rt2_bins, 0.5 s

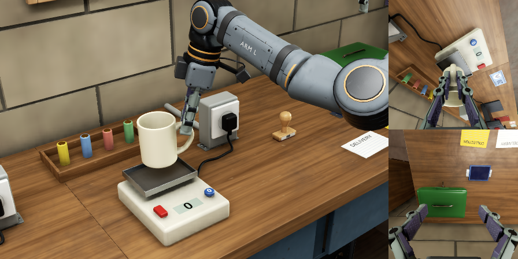R 642 -215 1141, 0 0 -100, 0 100 0, 106. L 517 544 1060, 13 20 -97, -86 51 -1, 14. Camera -239 1040 1538, 73 -49 -48, -57 -82 -2

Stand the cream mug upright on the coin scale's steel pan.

0 128 128 128 128 128 128 0 126 130 127 128 127 128 255
